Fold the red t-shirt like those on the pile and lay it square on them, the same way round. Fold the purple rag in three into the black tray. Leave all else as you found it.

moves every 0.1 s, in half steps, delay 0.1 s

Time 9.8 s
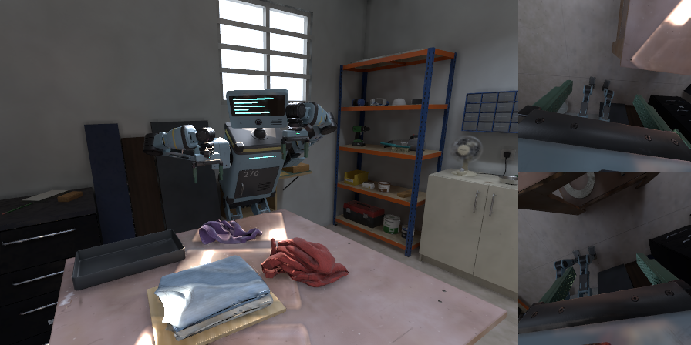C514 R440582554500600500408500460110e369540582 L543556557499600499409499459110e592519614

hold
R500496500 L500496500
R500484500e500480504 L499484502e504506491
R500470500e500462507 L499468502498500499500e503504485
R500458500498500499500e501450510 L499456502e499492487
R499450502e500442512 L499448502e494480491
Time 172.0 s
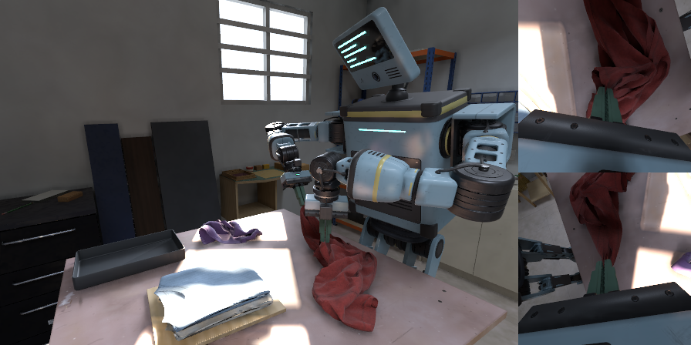C514 R541588488521582447407500463003e522527592 L545588421501600509598500481002e610541375

R473442483500492500500 L505440477517472499500
R471440482500494500500 L505438477517472499500e526476479
R471438482500494500500 L504440479517472499500
R473438483500492500500 L502440478516472501500
R473440483500494500500 L505440477516472501500
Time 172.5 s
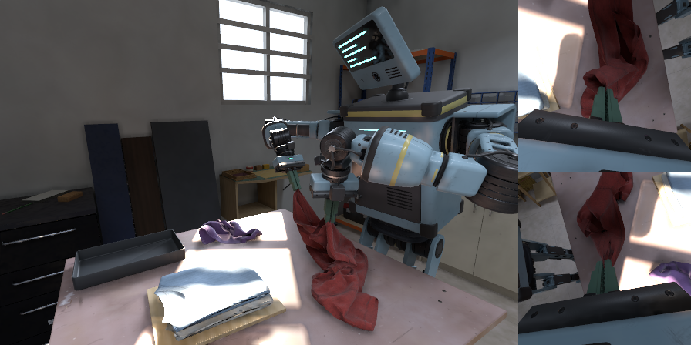C514 R533571483525582448410500457003e519522588 L547571415497597525600501507002e617536369

R471438482500494500500 L504438479517472499500
R475436484500494500500 L505438484516478501500
R476438485500494500500 L507438490514484504500
R478436486500494500500e491472477 L507436493511486505500
R479434484500494500500 L508434495512486503500
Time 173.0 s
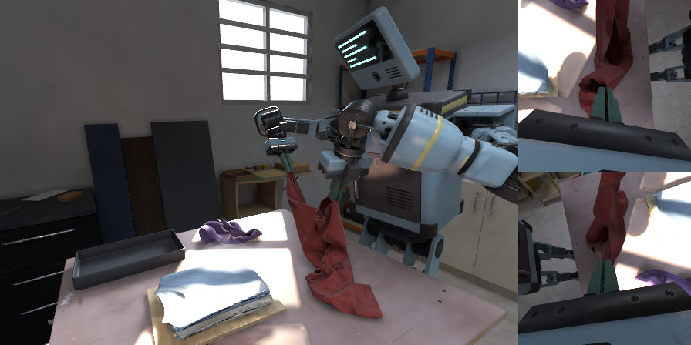C514 R527555479528582449412500453003e517518583 L548556410489593536596501527002e621533366

R478436486502496501500 L508434495514488504500e515476491
R478436486500496500500 L508436495513488506500e516474489
R479434484500494500500 L508436495511486505500
R480436487500494500500 L508436495512486503500
R482440488499496502500 L507438497512488503500
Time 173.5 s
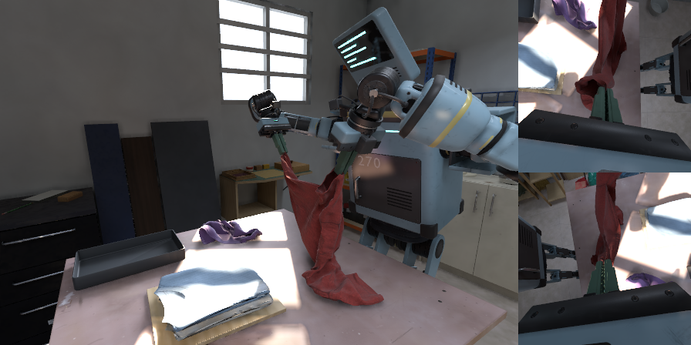C514 R520535474531582451415501448003e514509574 L551536409479587546592501540002e626525363

R483450489500496500500e497474475 L505448496511490505500
R485458490500496500500e498476477 L505458496508492503500
R488468492 L504468498506494502500
R493486496 L501486498
L500494500502498501500
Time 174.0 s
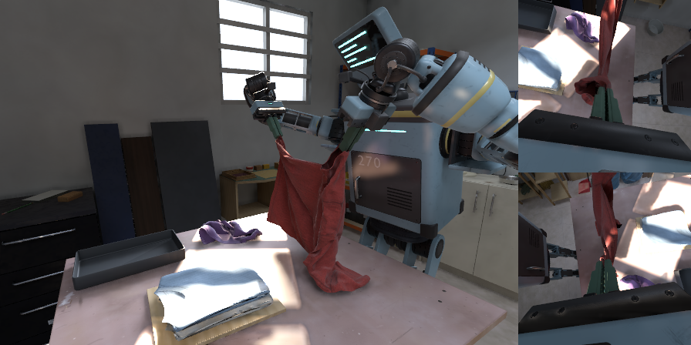C514 R516524472532582452416500445003e513505569 L552524408474582550588500547002e628522363

hold
hold
hold
hold
hold
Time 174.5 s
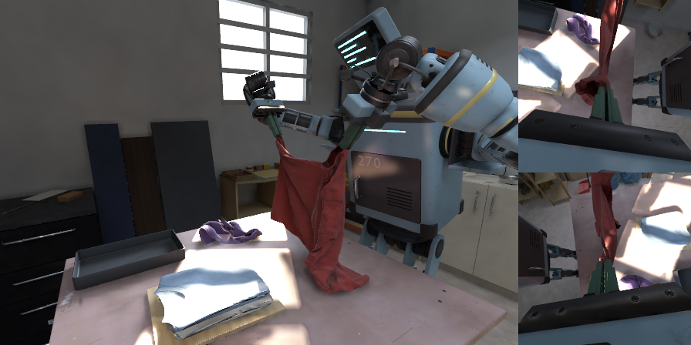C514 R516523471531582452416500445003e513504569 L552524408473582551588500548002e628522362

hold
hold
hold
hold
hold
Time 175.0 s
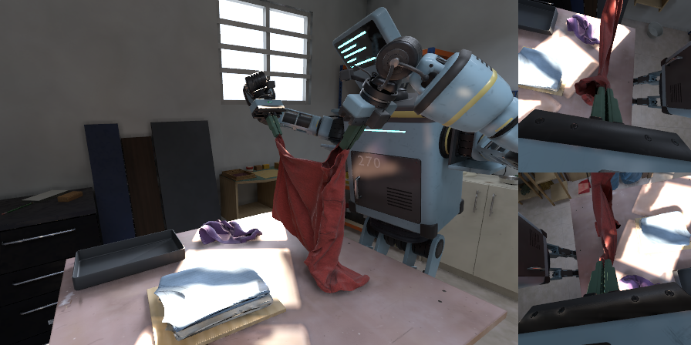C514 R516523472531582452416500445003e513504569 L552524408473582551588500547002e628522362

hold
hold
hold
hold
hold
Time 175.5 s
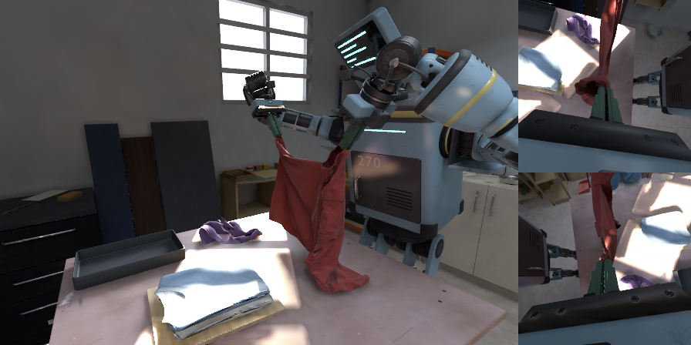C514 R516523472531582452416500445003e513504569 L552524408473582551588500547002e628522362

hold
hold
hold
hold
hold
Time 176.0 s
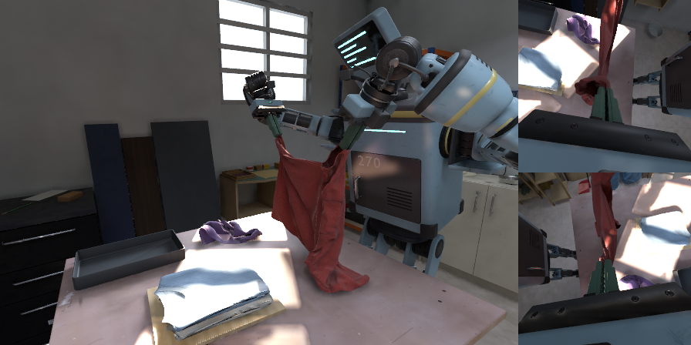C514 R516523472531582452416500445003e513504569 L552524408473582551588500547002e628522362

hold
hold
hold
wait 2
R507490504 L507488504500498500500
R516480508500502500500 L515474510500496500500
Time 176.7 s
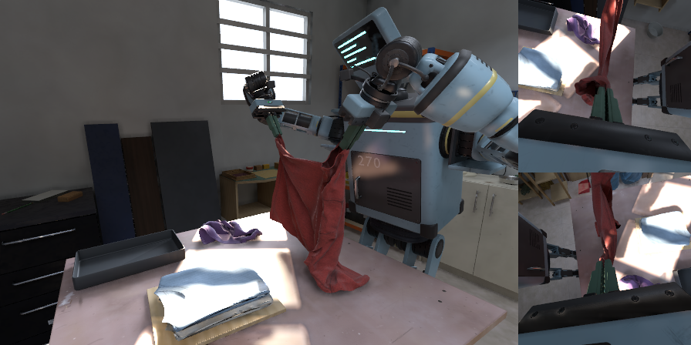C514 R516523472531582452416500445003e513504569 L552524408473582551588500547002e628522362

R523470512 L526458515501494503500
R528466516500504500500 L533450519503492502500
R531458518500504500500 L537444519503490502500
R535454520501504498500 L541438522502490501500
R536452521500506500500e515476514 L540434523502488501500e517460499
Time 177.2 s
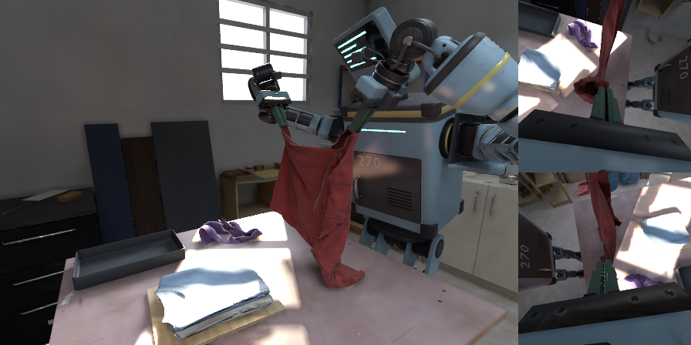C514 R522515475530582451415500448003e515502571 L559513412468581550585500553002e631518362

R535454520500506500500e515474514 L541436524503488502500e519460500
R536458521500504500500 L543440525503490502500e519464500
R541466522501506498500 L543450525504490500500
R545490527501510498500 L550474530503488499500
R551514531500514500500 L558498532500484500500
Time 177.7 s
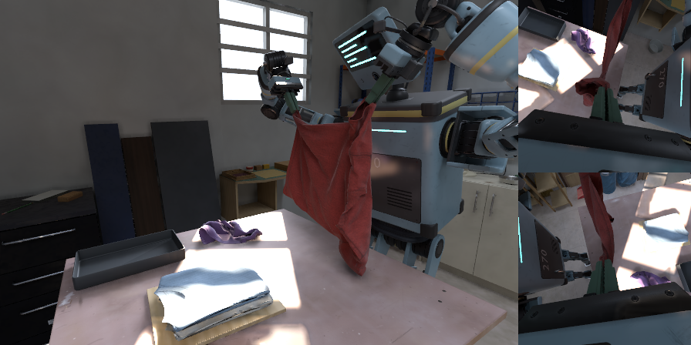C514 R532503481527582450412500453003e518496575 L571496419462579548579500562002e636508362

R559528534500518500500 L564514534500482500500
R559534534500518500500 L564522534500482500500
R546542528500514500500 L551532528500486500500
R531552518500510500500e513520535 L533544519499490497500
R511564505e508520529 L509560504
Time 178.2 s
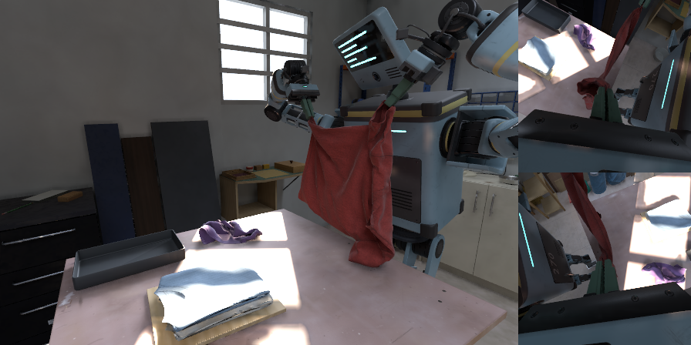C514 R548512490519582446406500467003e523501588 L588501429454579541568501574002e649508359

R495572497 L491570492498498496500e520532491
R487578491 L481578485496500495500e517534492
R485576490 L480576487
R480574490 L478576486497500498500
R478570486 L473572483497500498500
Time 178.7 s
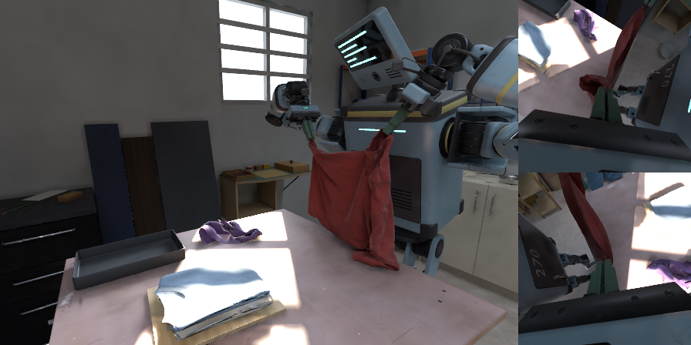C514 R546530488518582446405500468003e524507591 L585519427456581539567500575002e652516357

R468562479 L465564477497500498500
R461558475503500499500 L457562470
R458554473504502500500 L454560468498500496500
R456554472503502502500 L455560471
R456554472503500502500 L455560471497498498500
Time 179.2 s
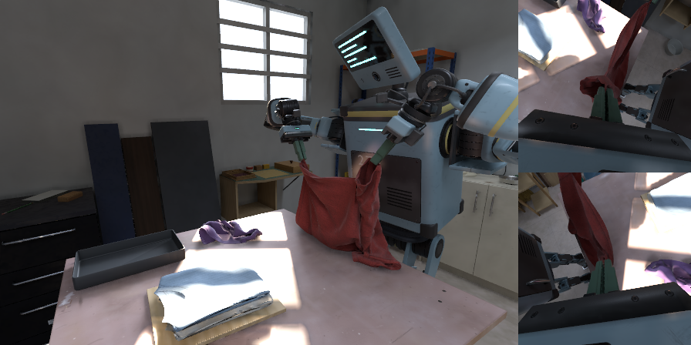C514 R537549482518583448405501468003e519513586 L574539419459583537567499574002e651527357

R460556474e484508473 L455558471
R460554474502500501500 L455558471498500499500
R458554473503502502500 L456560472497500498500e485520505
R459554471503502502500 L456558472e482516505
R459554471503500502500 L455558471498500499500
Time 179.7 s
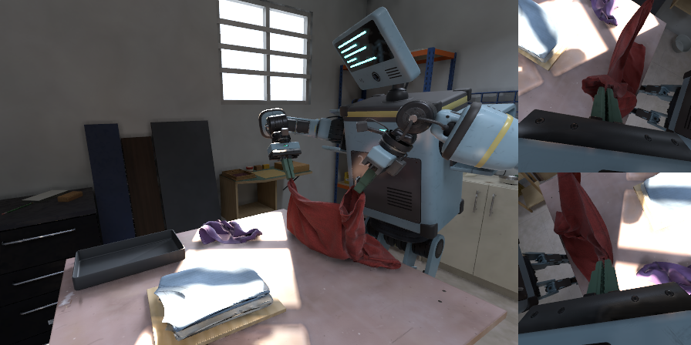C514 R526563475517585450405501468003e515516580 L562554412461585535567500574002e647533357

R458558473 L455560471498500496500
R456552472502500501500 L455556471
R458554473503502502500 L455558471498498499500
R458552473 L455562471497496501500
R458550473503504502500e489512462 L456560472
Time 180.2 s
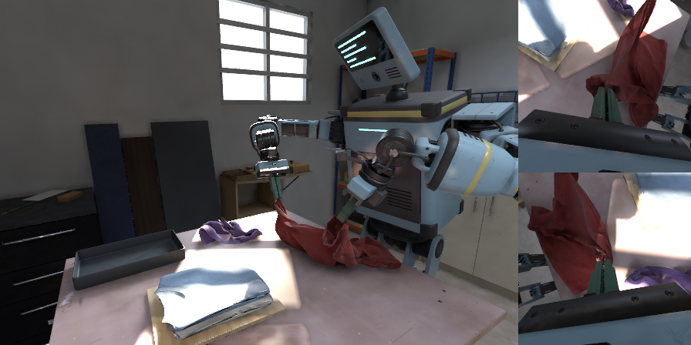C514 R514580467516587453405500468003e510522568 L549572403463586534566499575002e639542360

R460550474503504502500e490510460 L456560472500496500500
R459550471503504502500 L455560471500494500500
R458550473504504500500 L456562472
R458548473503506502500 L456560472499496502500
R458548473503506502500 L456560472499496502500
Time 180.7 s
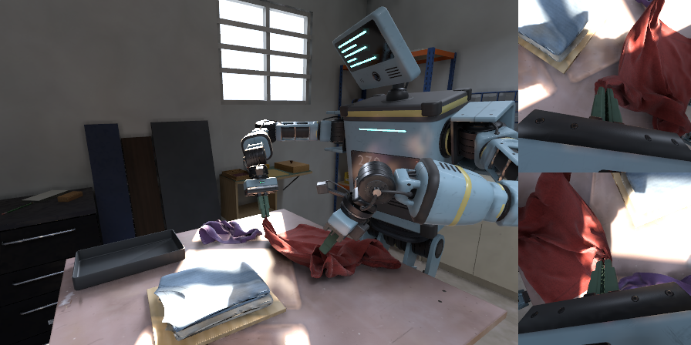C514 R502594460514589456404501472003e508527556 L536589395462586532564500577002e632548365

R458550473503504502500 L456560472500494500500
R458548473503504502500 L456560472
R461544475502504501500 L458554473499496502500
R466540478502504501500 L463548476499496502500e468512520
R473534483502504501500e501512465 L471538482
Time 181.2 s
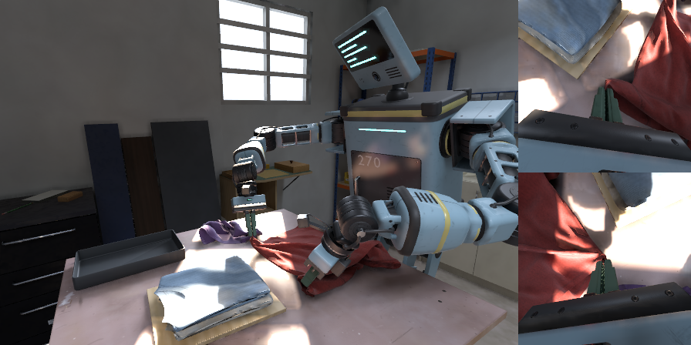C514 R491607453511590458403501475003e507535545 L525605387460586531561500579002e623554371

R481524485502502501500e501506472 L478528486500498500500
R488510492502502501500e501504484 L488516492
L497508498498498499500
hold
hold
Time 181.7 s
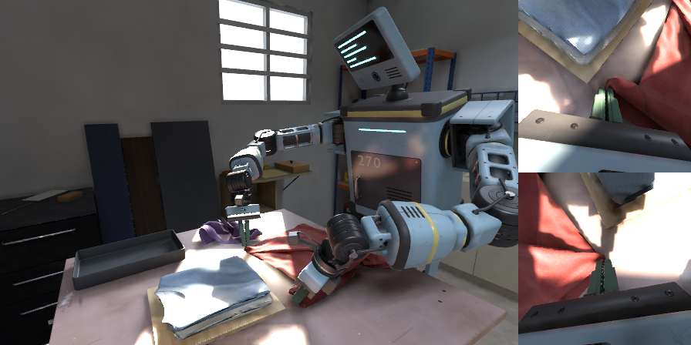C514 R488612450510591459403500477003e507535541 L521610385460587530560500580002e619555373

hold
hold
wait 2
L500500500500500500528
hold
L500500500
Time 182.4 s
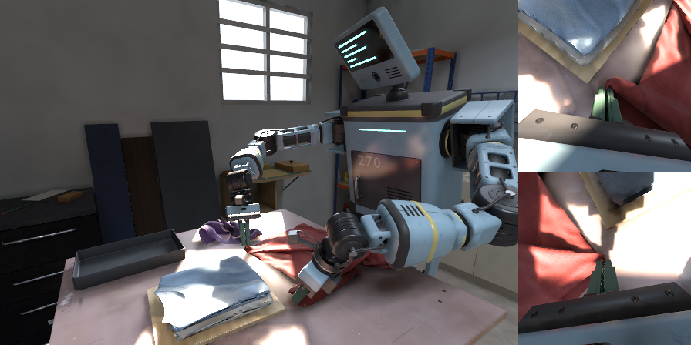C514 R488612450510591459403500477003e507535541 L521610385460587530560500580015e619555373

hold
L502494501
L503480502498498499500
L505462503498494496506
L508444505496492495500
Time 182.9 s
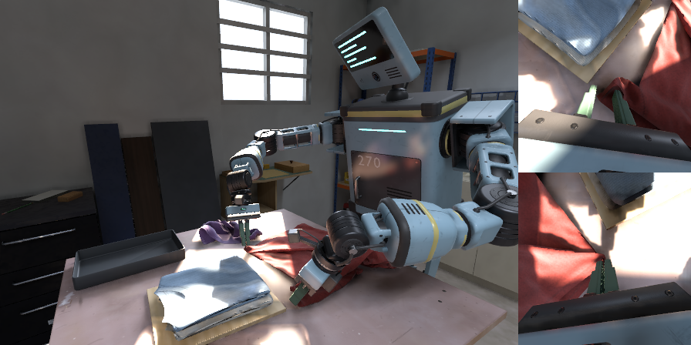C514 R488612450510591459403500477003e507535541 L521608385460587529559500581030e620554373

L512434508495492492506
L514430516495490490500
L515438529495484490503
L518460552494476487500
L523484572495472485500e486480503
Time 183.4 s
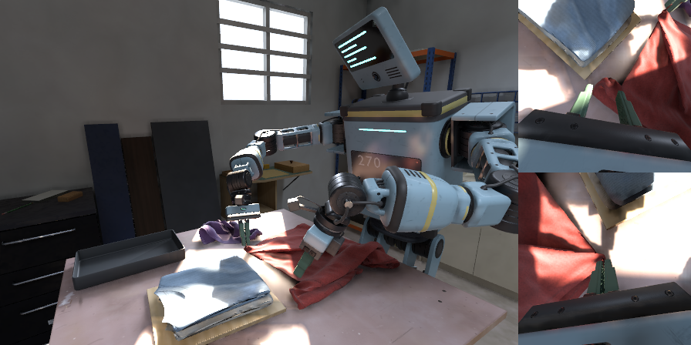C514 R488611450510591459403500477003e507535541 L524591389464591521550500586043e621546369

L523492582496470483500
L523492582496468483505
L525494583498468484500
L525494583498468484500
L525492583496470483500
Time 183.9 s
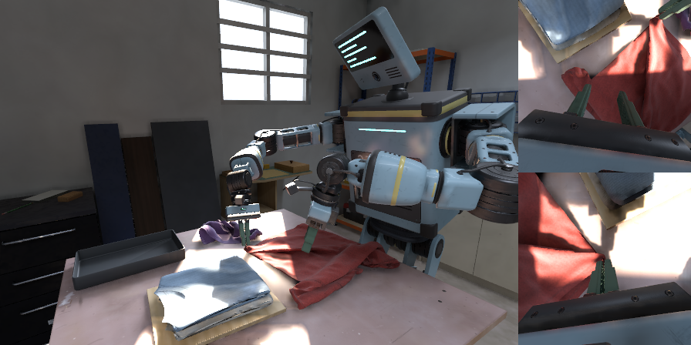C514 R488612450510591459403500477003e508535541 L531588410473596509524497597048e614542372

L525492583496470483505
R500500500 L523494582496468483500
L523496582498468484500e450492544
L521498585498470484500
L517504587500470486500
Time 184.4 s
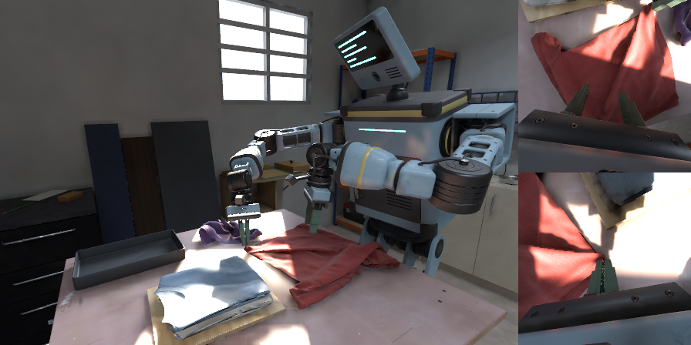C514 R488612450510591459403500477003e507535541 L537586433487599501494499600053e602541382

L511514586504470486500
L507522588507470485503
L505524589507470485500
L505524589506472487500
L505524589506472487500
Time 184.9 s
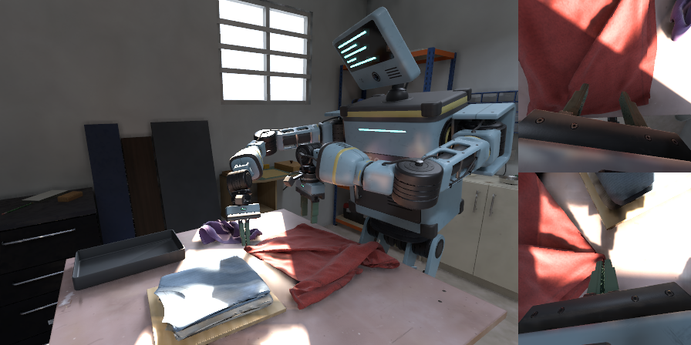C514 R488612450510591459403500477003e507536541 L540591460502600503463498593056e588546403

L505522589506470487500
L503522590507470485500e479516570
L503526588506472487500
L504532579507476490500
L505544563505480492500
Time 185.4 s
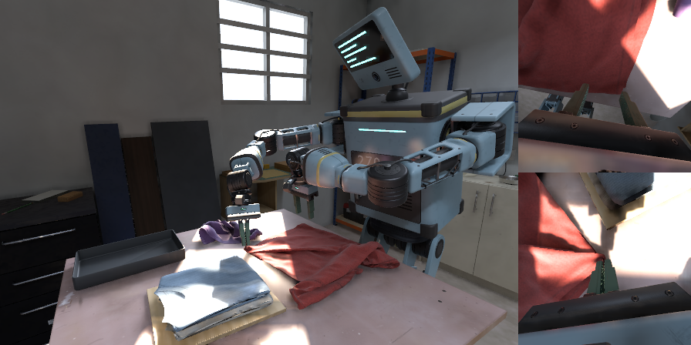C514 R488612450510591459403500477003e507536541 L541597482513599510441500581056e583551418

L506556539
L505562518
L505554508
L502538504
L501520503
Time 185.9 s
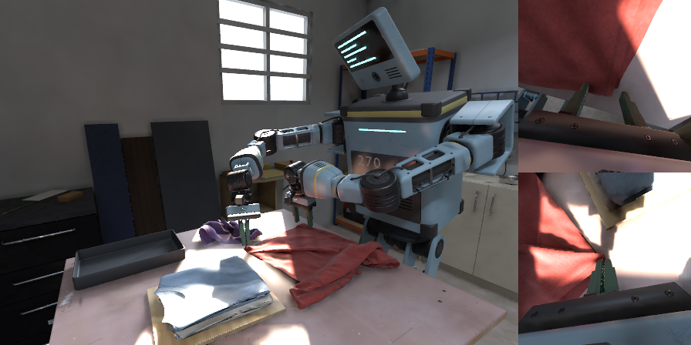C514 R488612450510591459403500477003e507536541 L542612492516598513434500575056e585558427

hold
hold
L498504499
L498506499
L498506499
hold
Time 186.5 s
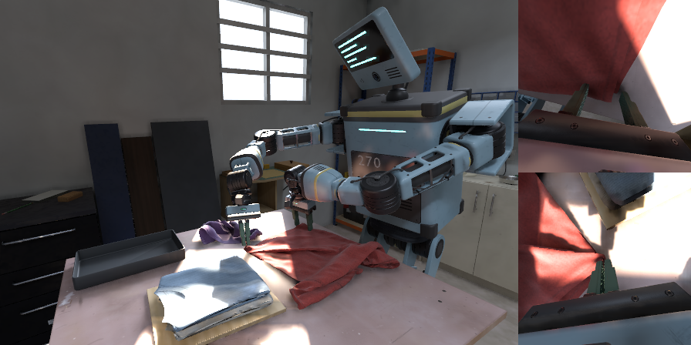C514 R488611450510591459403500477003e507536541 L542614492516598513434500575056e585560428

hold
L498506499502500501494
hold
hold
hold
L498506499500500500493
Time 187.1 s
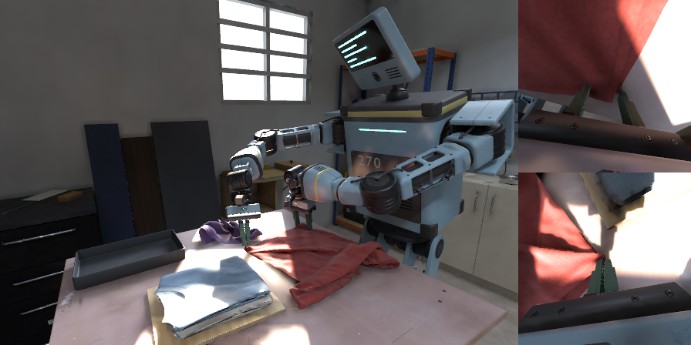C514 R488612450510591459403500477003e507536541 L542614492516598513434500575051e585560428

hold
L499506502502500501497
hold
L499506502502500501492
hold
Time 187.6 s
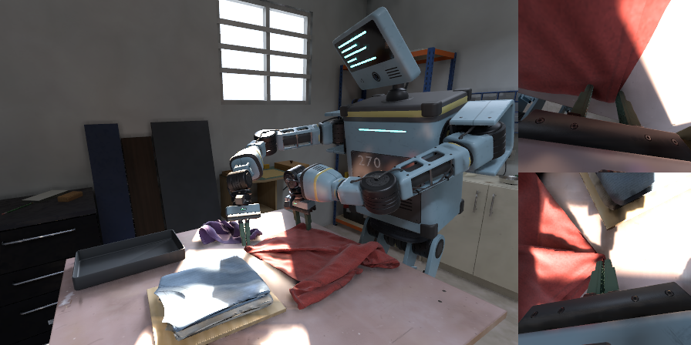C514 R488612450510591459403500477003e507536541 L542614492516598513434501575042e585560428

hold
hold
L499506502502500501492
hold
hold
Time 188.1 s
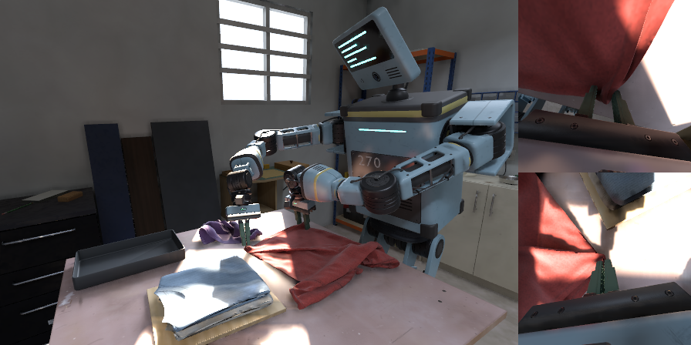C514 R488611450510591459403500477003e507536541 L542614492516598513434501575027e585560428

hold
L500506500502500501493
hold
hold
hold
L499506502500500500492
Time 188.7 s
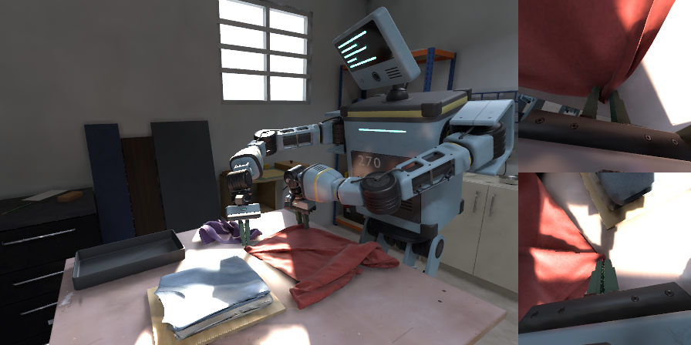C514 R488611450510591459403500477003e507536541 L542614492516598514434500575020e585560428

hold
hold
hold
L500506500502500501495
hold
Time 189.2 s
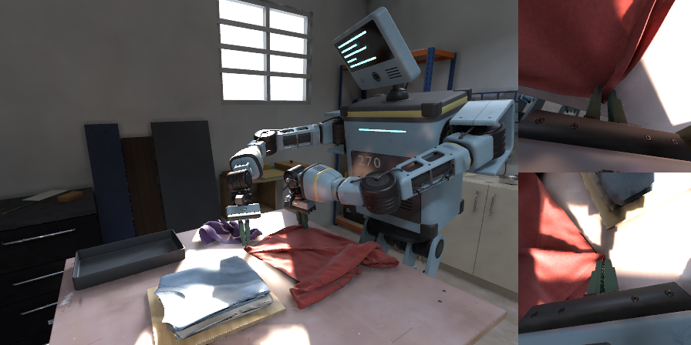C514 R488611450510591459403500477003e507536541 L542614492516598514434500575007e585560428

hold
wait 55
R501488498502494501500 L502494497500502500500
R503476495502488501500 L506478494499502502500
R507462493502484501500 L511462490499504502500e494478480
R510454495503480502500 L515450488499504502500
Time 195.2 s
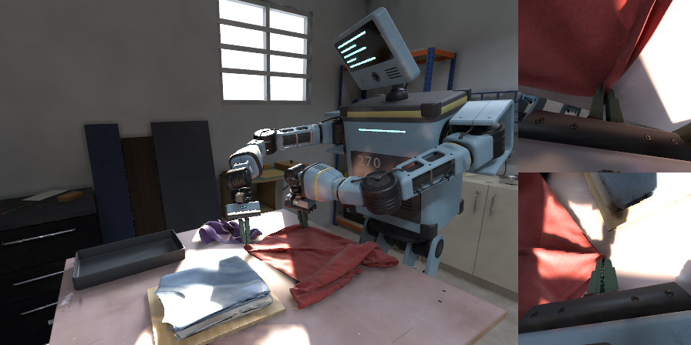C514 R488608450512591460404500471003e507534540 L543611491515598513435500576006e585558425

R510444492506476502500 L514440485498504503495
R511442490507474504500 L515434484498506503500
R513440487505474510500 L516432482500506504500
R515440484504474517500e500458486 L517434480502504504500
R516438482501476520500e501452487 L520436477504504505500e499456457
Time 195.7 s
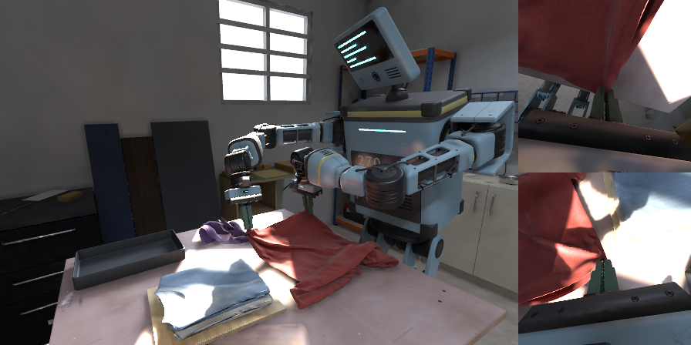C514 R491594447515593467412497452003e507528537 L547595488512599511438499579004e584552419

R516438482502478523500 L519436474503504507500e502446453
R516438479501476524500 L518436476505504508500e506458458
R517442480501476524500 L519440479506504506500
R515440481501478524500 L518436476505504508500
R516436479501478524500 L518434476505504508500e509458463
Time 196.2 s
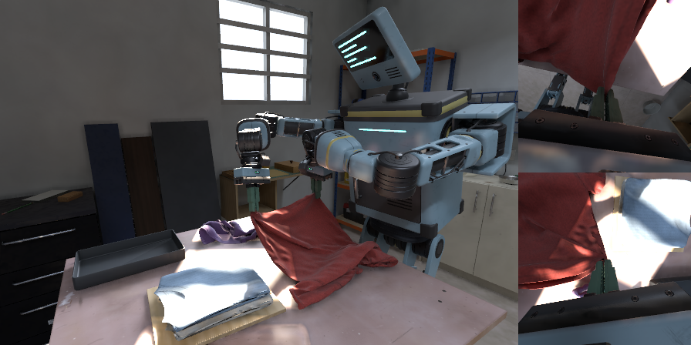C514 R496577442502595470428481433003e508515533 L552578481506599515441491581004e585542408

R517438478501476524500 L518436476505504508500e511444462
R516436479501476524500 L518436476505504508500e511450464
R515436481504476524500 L517436478503502507500
R514434483502476523500 L515434481503502507500
R509432489502474518500e514460493 L510432488503502507500e508456484
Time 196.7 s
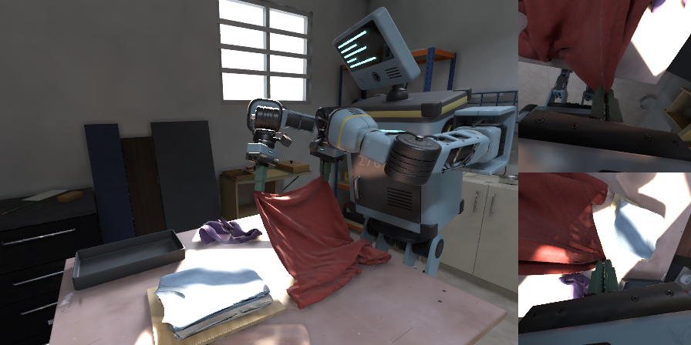C514 R500559436487595470451468419003e511505529 L557560475499598518445484582004e588530398

R506432494505472515500 L504432493503500507500e510436485
R503428495506472516500 L504428498503500507500e510434492
R504430498506472516500 L504428498503498507500
R505428496505472515500 L502428497502498508500
R505430496506472513500 L502432497501500506500
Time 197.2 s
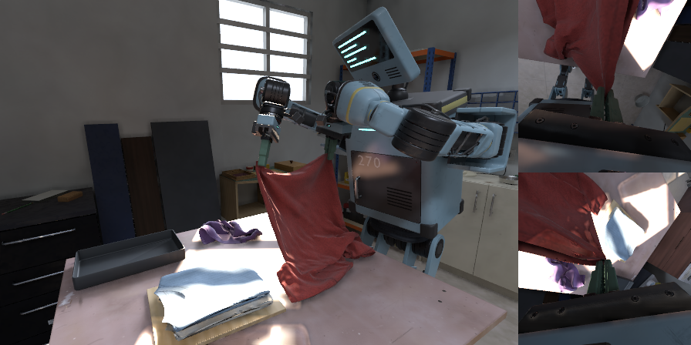C514 R501537434479593469482465408003e515493527 L559538473491597521446478581004e591513395

R502428497507474514500 L502430497501500506500e514438500
R501428498507474514500 L503428499502498508500e520430499
R498430506506474513500 L497428508503498507500e512446508
R492432516506478513500 L492432516504500505500e501460520
R483434522507480514500 L485434524507500504500
